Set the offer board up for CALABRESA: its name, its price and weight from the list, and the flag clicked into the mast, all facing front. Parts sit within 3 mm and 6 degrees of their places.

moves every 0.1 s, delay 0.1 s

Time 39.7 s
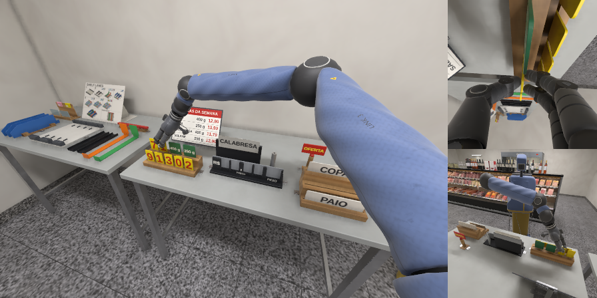C532 R421608443446582518468500405002t500487676i515512678m485512678e558520365 E502532

Rt500502499i500498499m500498499
Rt500507497i500495498m500496498
Rt500512495i500492497m500494497
R499494498i500492497m500493497
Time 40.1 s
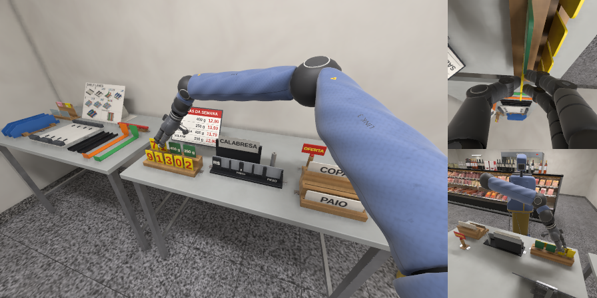C532 R421608443446582518468500405000t500488676i515511678m485510678e558520365 E502532

R499485498i500491497m500492497
R498474496t500510496
R496466491i500492497e499481494
R500462485501499500500
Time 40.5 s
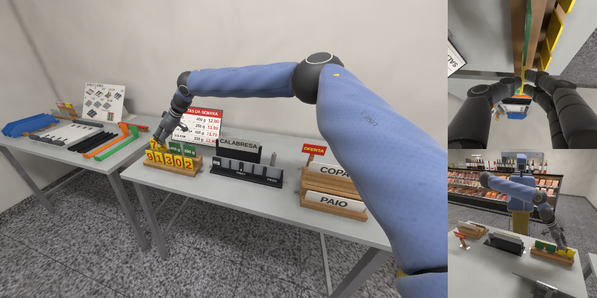C532 R421601442446582518468500405000t500489676i515510678m485510678e559514363 E502532

R510462480501499499500
R524471479
R539485480501500500500
R547496482501499500500e551496493
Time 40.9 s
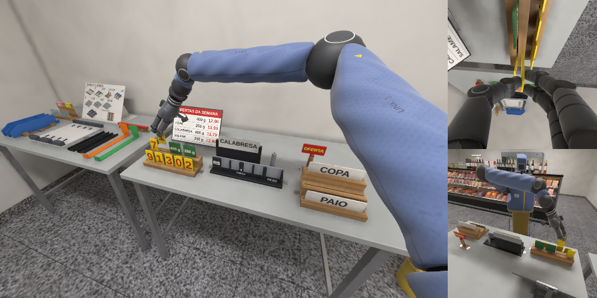C532 R427588434446582519469502405000t500489676i515510678m485510678e572506360 E502532

R550500482e550497491
R548500482500499499500e548498490
R547499482e548501489
R546499482500499499500e546500487
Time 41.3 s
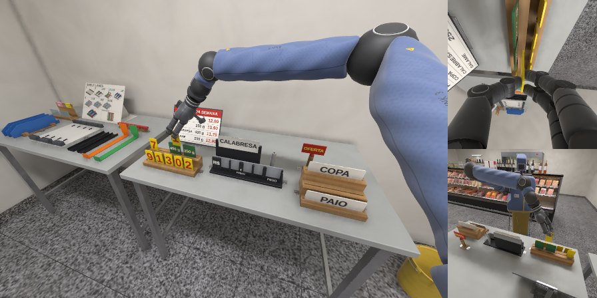C532 R448588427446582521469504405000t500489676i515510678m485510678e593504355 E502532

R546500482e545500485
R546500483500499499500e544501484
R545500483501499499500e543502483
R544500483e541503482
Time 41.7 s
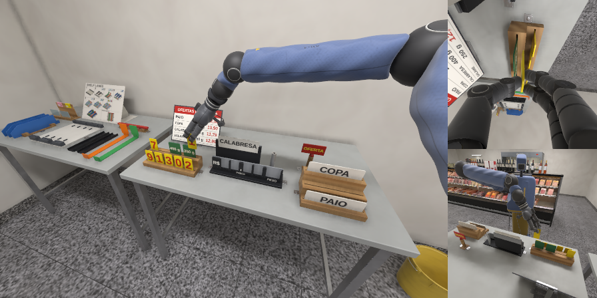C532 R468588420446582521470505405000t500489676i515510678m485510678e613504348 E502532

R544499483e541503480
R544499484500499499500e540504479
R543500485501499499500e539505478
R538506489e533508482
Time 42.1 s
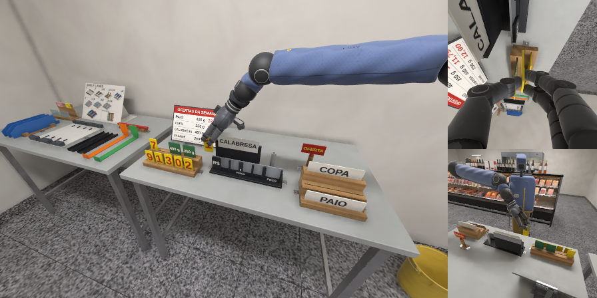C532 R488588413446582522471507405000t500489676i515510678m485510678e630505338 E502532

R531514497e525512488
R522519504e516514495
R512520507e508513500
R504513505
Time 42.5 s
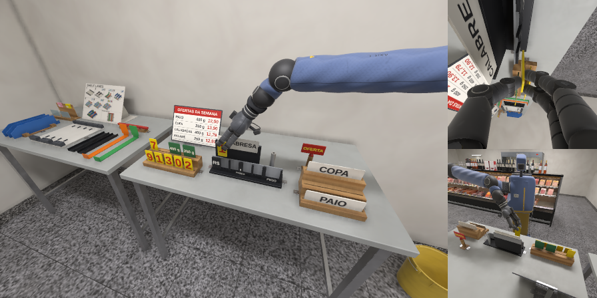C532 R500594413447582522471507405000t500489676i515510678m485510678e637509335 E502532

R500505502
hold
hold
hold
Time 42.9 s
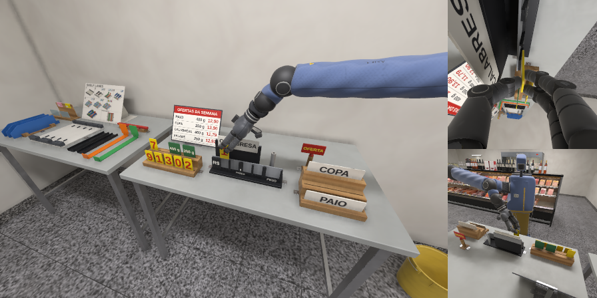C532 R501597414447582522471507404000t500489676i515510678m485510678e637510335 E502532

R499501501500500499500
R499503502
R499503503
R500502503
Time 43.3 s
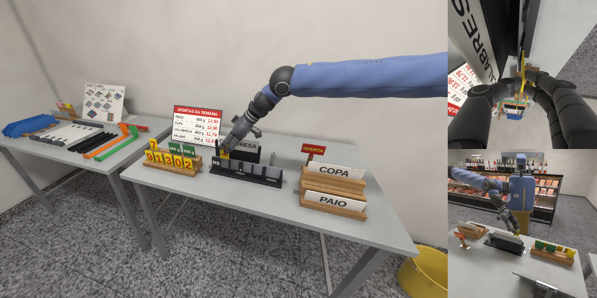C532 R501598415447582522471507404000t500489676i515510678m485510678e637510336 E502532

R500502502501501500500
R500502501501502499500
R499504500503503499500
R498506499506505499500
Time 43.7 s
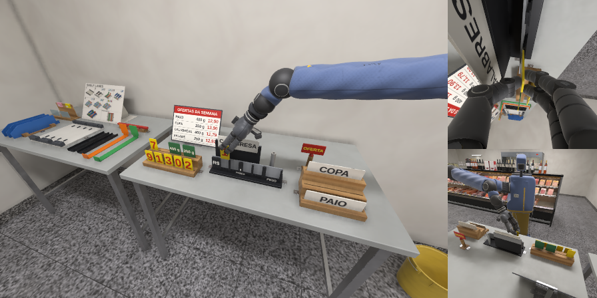C532 R501599416448582524470508405000t500489676i515510678m485510678e636511336 E502532

R499508499507506498500
R499507499507507498500
R499506499507508498500
R499507499507507498500
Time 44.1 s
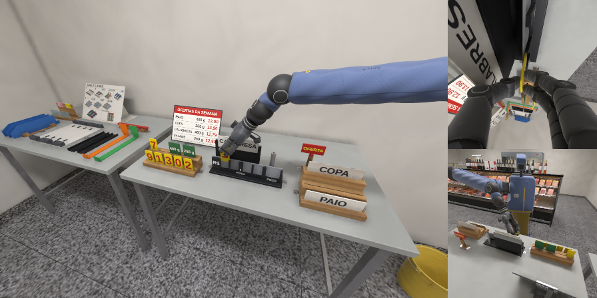C532 R501603417453580536461518409000t500488676i515510678m485510678e637512337 E502532

R498511499505505498500
R499514500503504499500e498506504
R499514500e498507504
R500512500502501499500e500508503
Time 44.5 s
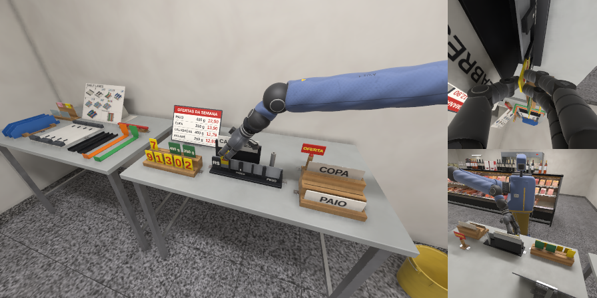C532 R501608417457579544455524414000t500488677i515510678m485510678e635513338 E502532

R499509499503503499500e500507503
R499506499504504499500e498504503
R499503499503503499500
hold
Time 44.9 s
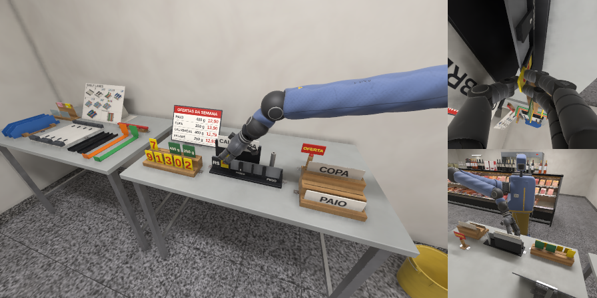C532 R501612417459578548453527416000t500488677i515511678m485510678e634514339 E502532

hold
R499499500
Rt500509496i500494498m500495498
R499500500t500503498i500498499m500498499
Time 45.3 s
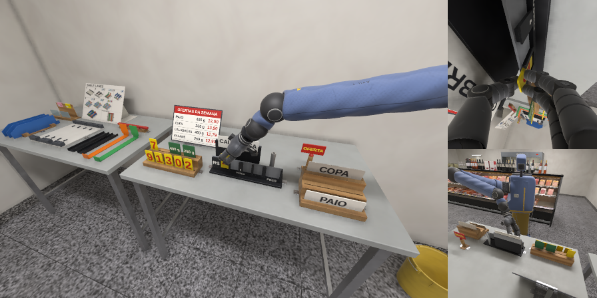C532 R501612417460577549452528417000t500487677i515511678m485510678e634514340 E502532

Rt500499500i500501500m500501500
R499499499t500498500i500502500m500502500
R499496499t500497500i500503500m500503500
R499488499t500496500i500504500m500504500
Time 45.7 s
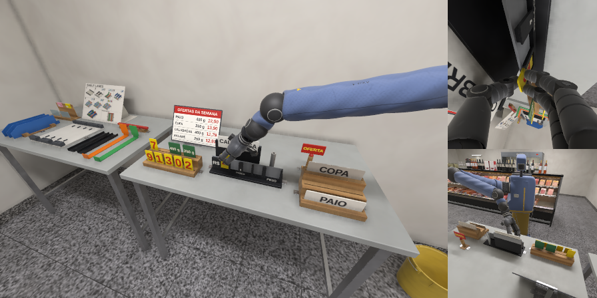C532 R501612417460577549452528417005t500485677i515513678m485512678e634514340 E502532

R497478499t500495500i500506500m500505500
R489471500i500504500
R477469502t500499499e483482504
R462480504e468485514
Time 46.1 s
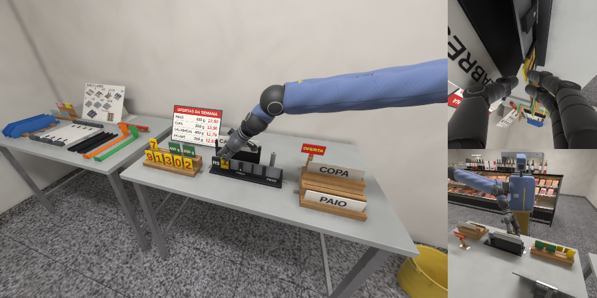C532 R498603417460577549452528417015t500480677i515518678m485517678e630508340 E502532

R451492507e458493522
R445499507e454498525
R445499507e453499523
R446498506e453500521
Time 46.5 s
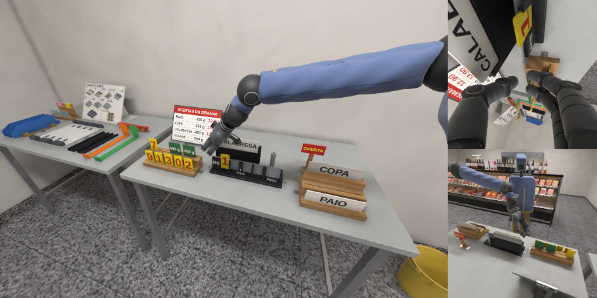C532 R478600420460578549452528417014t500481676i515518678m485518678e611505349 E502532

R446498506e452501519
R446498507e451502517
R446499506e451503515
R446499506501500501500e451504513
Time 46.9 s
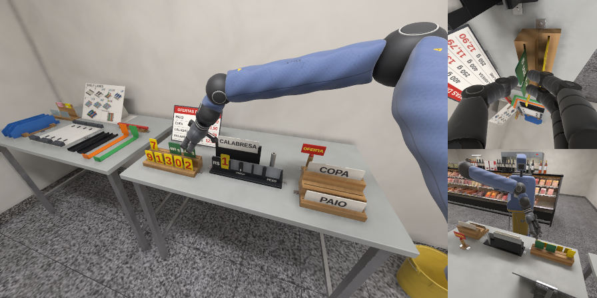C532 R456600424460578549452528417014t500481676i515518678m485518678e589505356 E502532

R446498506e451505511
R446498507e449506510
R446499507e449506508
R450506506
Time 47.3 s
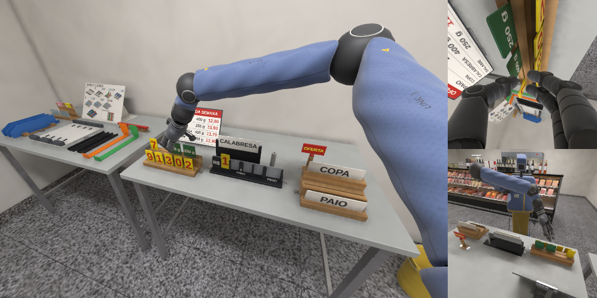C532 R433600427460577549452528417014t500481676i515518678m485518678e567505360 E502532

R457514504
R472520503
R487520501
R498513499
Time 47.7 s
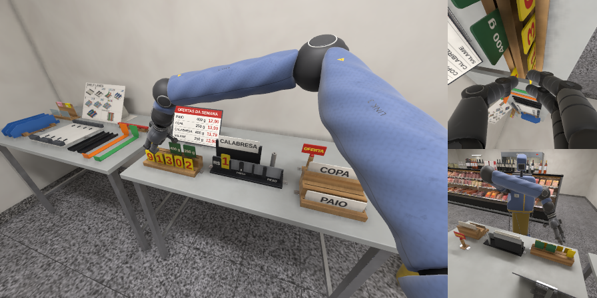C532 R418607429460578549452528417014t500481676i515518678m485518678e555512363 E502532

hold
R500499499
hold
R499500499
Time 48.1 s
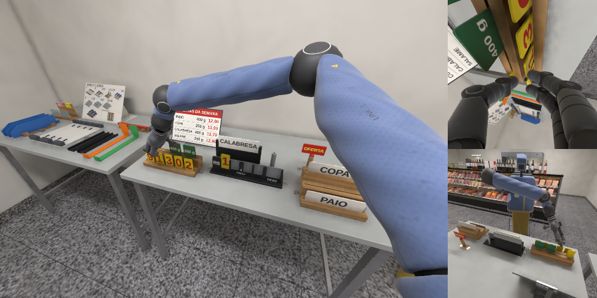C532 R418609429459577549452528417014t500481676i515518678m485518678e555513363 E502532

R500505499
R500511499
R500515499e497509503
R499515499
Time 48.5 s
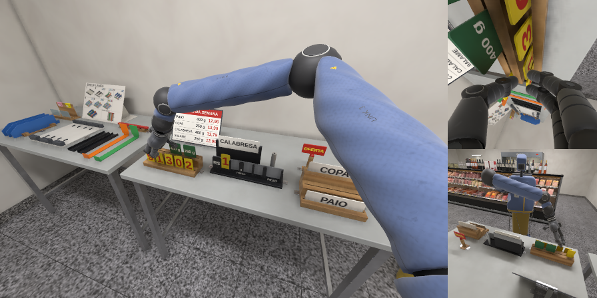C532 R418613429459577549452528417014t500481676i515518678m485518678e555515364 E502532

R499513499
R499511499
R499506499
hold
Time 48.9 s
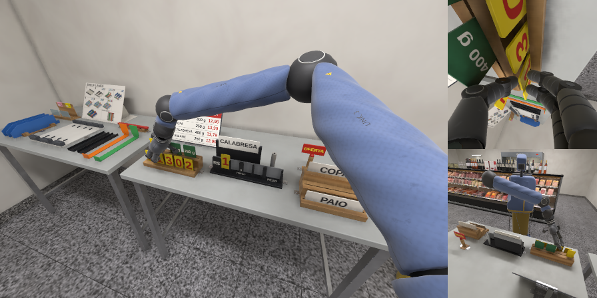C532 R418618429459577549452528417014t500481676i515518678m485518678e554518364 E502532

hold
hold
Rt500504500i500496500m500495500
hold
Rt500504500i500496500
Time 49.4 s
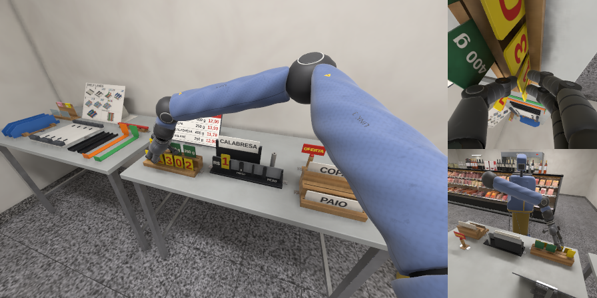C532 R418619429459577549452528417011t500483676i515516678m485516678e554518364 E502532

Rt500504500i500495500m500495500
Rt500504500m500495500
Rt500499500i500495500m500499500
Rt500501500i500499500m500499500
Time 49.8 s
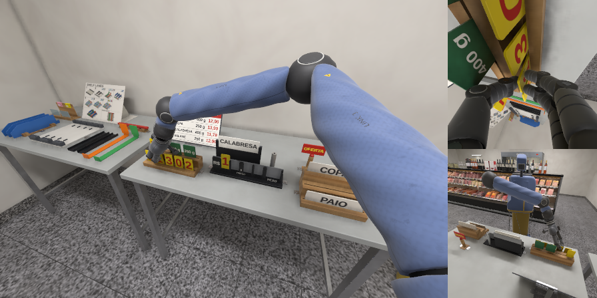C532 R418619429459577549452528417003t500486677i515512678m485512679e554518364 E502532

Rt500505498i500497499m500496498
Rt500511496i500495497m500493497
Rt500512495i500492496m500491496
R499494499m500491496
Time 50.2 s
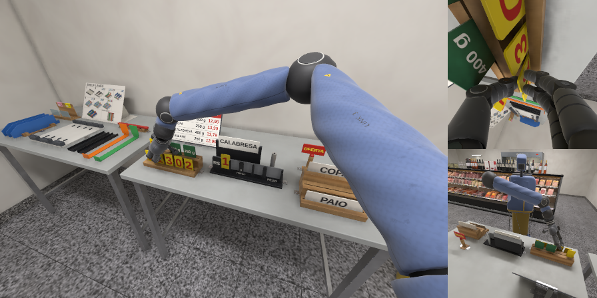C532 R418619429459577549452528417002t500487676i515511678m485511678e554518364 E502532

R500485499t500511495i500492497m500490496
R499474497
R497466493500500500500e501482494
R497460490499499500500e502479493
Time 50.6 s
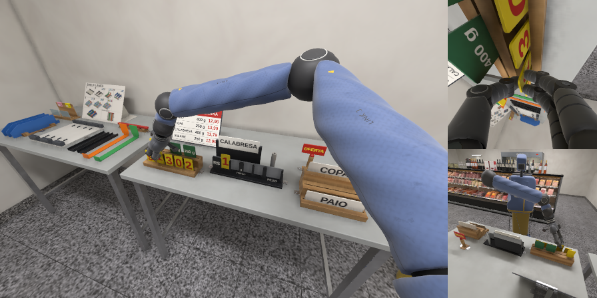C532 R418611428459577549452528417000t500489675i515511678m485510678e555513363 E502532

R499457488498498500500e506478492
R510460487498498501500e518480493
R528469486497497501500e536486494
R543481487496496501500t500509496i500491496e550493495
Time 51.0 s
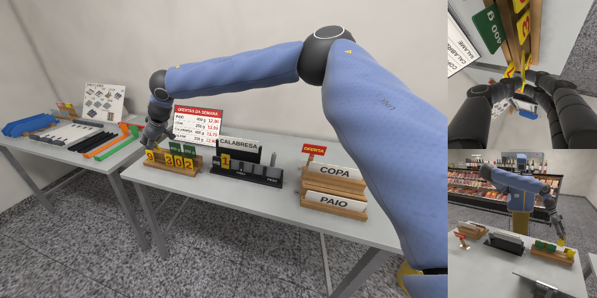C532 R421595423457578546454525415000t500489675i515511678m485510678e564503359 E502532

R550491489496496501500e555500495
R552498491497497501500e556504494
R552501491497497500500e555506492
R551501491496497500500e553507490
